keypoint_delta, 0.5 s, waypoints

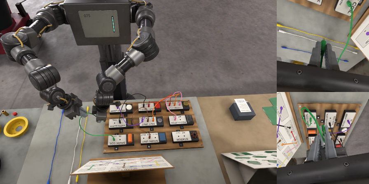R -269 727 429, 35 93 12, -32 0 95, 10. L -215 818 446, -29 96 -4, 15 0 -99, 11. Base. Camera 1032, 0 79 62, 100 0 0

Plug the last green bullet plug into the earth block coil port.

R500500500506500481494500518 L500500500499500510502500490 B500500500
